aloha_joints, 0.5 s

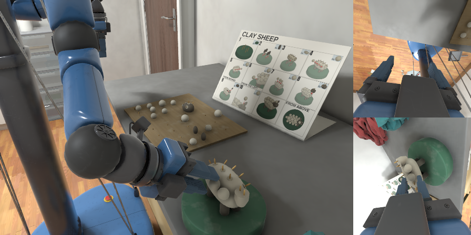R joints 93 5 75 54 -90 1, 243 -583 119, 82 5 -57, -57 18 -80, 27. L joints 0 -40 142 0 -106 0, 177 215 201, -7 0 -100, 0 -100 0, 94. Torso joints 831. Base. Camera 59 -916 454, 32 82 -47, 92 -38 -4
[-0.004, -0.702, 2.481, -0.003, -1.850, 0.005, 1.00, 1.624, 0.095, 1.308, 0.950, -1.566, 0.014, 0.29, 0.831, 0.000, 0.000, 0.000]

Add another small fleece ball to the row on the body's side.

[-0.013, -0.702, 2.482, -0.004, -1.851, 0.014, 1.00, 1.386, -0.122, 1.711, 0.652, -1.615, 0.300, 0.33, 0.831, 0.000, 0.000, 0.000]
